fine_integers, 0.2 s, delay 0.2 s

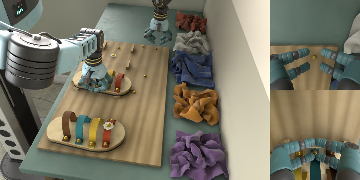R 356 -67 35, 0 -1 -100, -100 6 0, 0, tips 19 -7 108, 19 7 108, -19 8 109, -19 -9 109. L 562 309 34, 0 0 -100, 100 0 0, 20, tips 18 18 109, 19 -18 109, -19 -18 109, -19 18 109. Base. Camera 569 -697 663, -7 72 -69, 99 14 4
35609,-6652,3521,21518,-22820,44,0,1857,-666,10818,1857,712,10791,-1857,834,10892,-1857,-868,10890,56197,30909,3351,22191,22196,37,2033,1844,1844,10862,1857,-1810,10913,-1857,-1789,10893,-1857,1794,10894,0,0,0

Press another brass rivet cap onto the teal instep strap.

35745,-6665,4163,21672,-22680,32,1942,1857,-1832,10874,1857,1688,10897,-1857,1743,10878,-1857,-1714,10881,56176,30889,3334,22195,22199,45,2087,1844,1828,10854,1857,-1837,10927,-1857,-1816,10907,-1857,1821,10908,-2,2,0
